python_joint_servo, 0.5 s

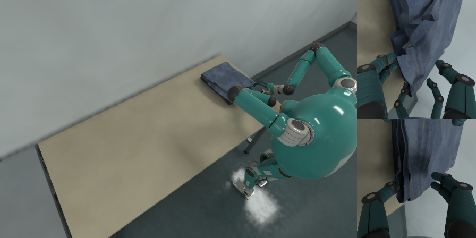R joints 93 56 -113 138 10 -80 122, 439 -142 79, 77 8 -64, 64 4 77, 61, tips 0 -40 146, 12 38 146, -12 38 146. L joints 98 31 -104 124 -161 82 117, 439 -33 91, 75 -24 -61, 59 -18 79, 80, tips 0 49 146, 12 -49 147, -12 -48 146. Torso joints 472. Base. Camera -20 960 1195, 43 -35 -83, -59 -81 3
right.servo_j([1.631, 0.971, -1.973, 2.402, 0.176, -1.402, 2.135])
right.gripper.move(0.061)
right.move_thumb(0.000, -0.040, 0.146)
right.move_index(0.012, 0.038, 0.146)
right.move_middle(-0.012, 0.038, 0.146)
left.servo_j([1.706, 0.534, -1.817, 2.166, -2.803, 1.427, 2.042])
left.gripper.move(0.080)
left.move_thumb(0.000, 0.049, 0.146)
left.move_index(0.012, -0.049, 0.147)
left.move_middle(-0.012, -0.048, 0.146)
torso.move(0.472)
base.move(0.000, 0.000, 0.000)

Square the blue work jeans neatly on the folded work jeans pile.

right.servo_j([1.620, 0.968, -1.980, 2.420, 0.107, -1.457, 2.150])
right.gripper.move(0.043)
right.move_thumb(0.000, -0.030, 0.146)
right.move_index(0.012, 0.030, 0.146)
right.move_middle(-0.012, 0.029, 0.147)
left.servo_j([1.837, 0.460, -1.981, 2.176, -2.866, 1.454, 2.252])
left.gripper.move(0.069)
left.move_thumb(0.000, 0.048, 0.146)
left.move_index(0.012, -0.039, 0.147)
left.move_middle(-0.012, -0.039, 0.146)
